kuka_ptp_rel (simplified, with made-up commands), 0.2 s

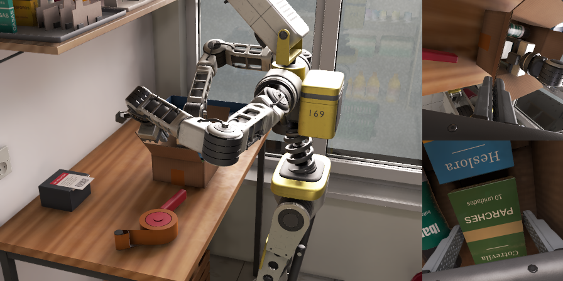R joints 94 4 -117 100 -91 63 5, 339 35 25, 0 0 -100, -100 -2 0, 83. L joints 131 85 -123 115 131 -76 26, 348 261 242, 0 -64 -77, 0 -77 64, 4. Torso joints 480. Base. Camera -228 1520 873, 29 -86 -42, -95 -32 0

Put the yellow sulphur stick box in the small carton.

R: PTP_REL {A1 2.00, A2 0.78, A3 1.78, A4 1.43, A5 1.85, A6 1.60, A7 -0.16}
L: PTP_REL {A1 0.02, A2 0.06, A3 0.01, A4 0.05, A5 -0.02, A6 -0.02, A7 0.03}
L: GRIP(6.9)
